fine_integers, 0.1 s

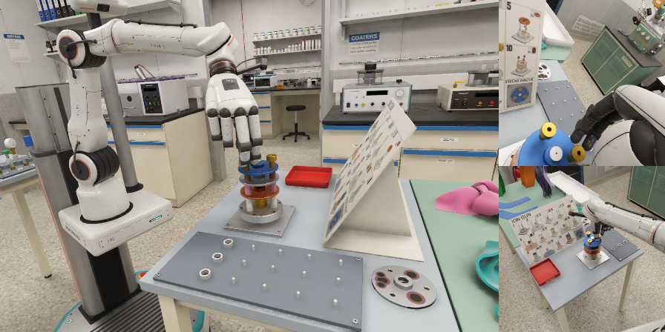R 612 144 175, 0 0 -100, 81 -59 0, 29, tips 21 41 177, 34 91 178, 8 92 177, -14 58 90, -30 54 82. Base. Camera 1050 -327 373, -64 70 -33, 75 65 -7
61157,14396,17467,-27955,-14300,-4,2917,2107,4093,17685,3400,9114,17818,843,9168,17738,-1403,5819,9046,-3009,5441,8245,0,0,0

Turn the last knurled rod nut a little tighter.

61165,14428,17778,-27956,-14301,-4,2910,2146,4108,17708,3401,9193,17802,840,9099,17713,-1409,5830,9184,-3009,5541,8445,5,-11,2
